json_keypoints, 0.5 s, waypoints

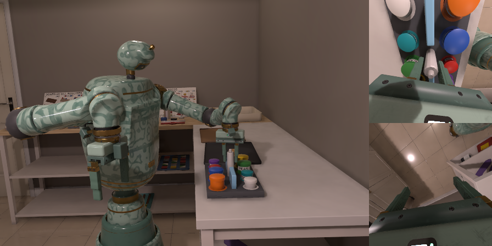R 341 -563 193, 1 -1 -100, -1 100 -1, 110. L 512 20 99, 0 1 -100, -100 -7 0, 35. Base. Camera 797 -1186 490, -37 91 -19, 93 36 -4
{"right": {"points": [340.0, -562.0, 312.7, 341.7, -627.6, 193.0, 340.7, -497.6, 192.4]}, "left": {"points": [511.7, 19.6, 218.6, 484.2, 18.3, 98.6, 539.0, 22.3, 98.6]}, "base": [0.0, 0.0, 0.000]}

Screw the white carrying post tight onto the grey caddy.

{"right": {"points": [340.2, -562.5, 312.4, 341.8, -628.1, 192.7, 340.8, -498.1, 192.1]}, "left": {"points": [512.1, 16.4, 218.3, 484.6, 10.3, 98.1, 540.8, 25.5, 98.6]}}
